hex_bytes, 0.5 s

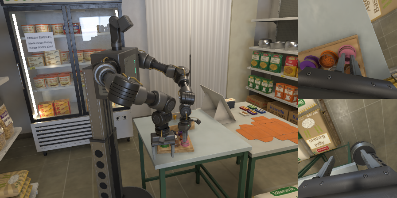R 39 610 942, 0 100 0, -99 0 -13, 80. L 200 719 1287, 0 100 0, -49 0 -87, 15. Camera 786, -2 31 95, 100 5 0

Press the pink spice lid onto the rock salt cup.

8007FF8008008008004528027FF7E6800800800FF9
